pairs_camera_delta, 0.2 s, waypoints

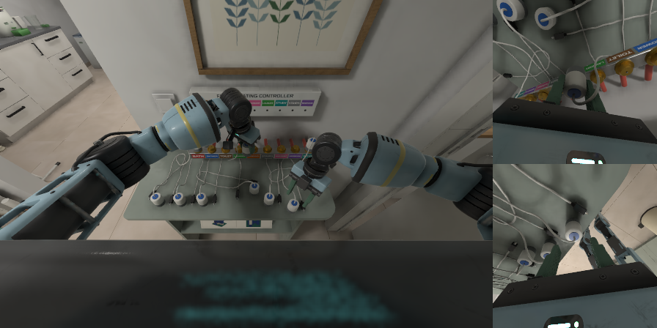R 178 115 571, -18 76 63, 70 55 -46, 56. L 4 -63 627, 17 46 87, -76 -50 41, 36. Base. Head 0 51. Camera 605, 0 -63 -77

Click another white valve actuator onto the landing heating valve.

R: position x=+0 y=+0 z=+0 rotation rx=+0.1 ry=+0.2 rz=+0.2 | L: position x=+16 y=-29 z=+3 rotation rx=+0.0 ry=-13.0 rz=-15.8 grip=-36 | base forward=+0 left=+0 turn_left=+0.0 | head pan=-0.1 tilt=-0.1
